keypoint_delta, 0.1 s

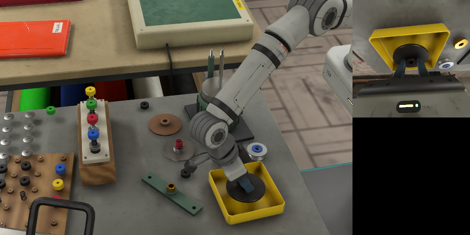R 170 964 907, 45 88 12, -27 0 96, 31. Base. Camera 1020, 0 64 77, 100 0 0

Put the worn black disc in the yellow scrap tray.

R500523500491500530508499470
